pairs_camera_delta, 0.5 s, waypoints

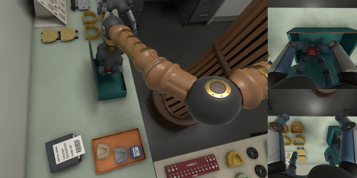R -88 -343 786, -12 39 91, -54 75 -40, 195, tips 0 -110 179, 110 0 179, 0 109 179, -110 0 179. L -133 -109 809, -20 41 89, 83 56 -7, 34, tips 0 27 178, 27 1 178, 0 -27 178, -27 1 178. Base. Camera 1624, 12 -39 -91

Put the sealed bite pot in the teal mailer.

R: position x=+0 y=+0 z=+0 rotation rx=-0.1 ry=-0.4 rz=+0.3 grip=-1 thumb thumb_x=+0 thumb_y=+0 thumb_z=+0 index index_x=-1 index_y=+0 index_z=+0 middle middle_x=-1 middle_y=-1 middle_z=+1 ring ring_x=+1 ring_y=+0 ring_z=+0 | L: position x=-7 y=+17 z=+40 rotation rx=+0.2 ry=-0.1 rz=-0.2 grip=-15 thumb thumb_x=+0 thumb_y=-13 thumb_z=-7 index index_x=-18 index_y=+0 index_z=-9 middle middle_x=+0 middle_y=+20 middle_z=-11 ring ring_x=+18 ring_y=-1 ring_z=-9 | base forward=+0 left=+0 turn_left=+0.0
